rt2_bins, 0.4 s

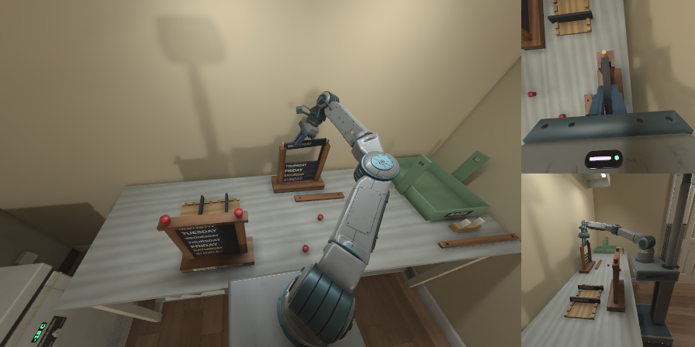R 674 -129 306, 1 47 -88, 100 -4 -1, 11. Base. Camera 4 138 800, 70 -10 -71, -14 -99 0

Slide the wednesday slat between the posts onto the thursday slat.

0 128 125 93 141 126 128 255 128 128 128
